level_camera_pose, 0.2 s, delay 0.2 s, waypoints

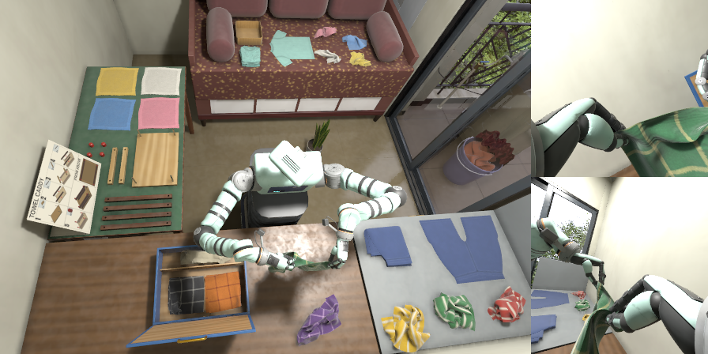R 209 1118 223, 72 67 19, 62 -49 -61, 0, tips 12 28 105, 16 40 105, 2 38 105. L 350 1117 208, -36 84 -41, -17 37 91, 0, tips 9 -34 104, 16 -41 105, 3 -40 106. Base. Camera 1580, 8 89 45, 100 -9 0
R552780306572567519562451439000t500500500i500500500m500500500 L587779302464584459483537591000t500500500i500500500m500500500 B500500500

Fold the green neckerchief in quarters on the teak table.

R554783306572567519558456432000t502519493i500488495m502494497 L590777303475586455484542589000t505483493i500511495m501507496
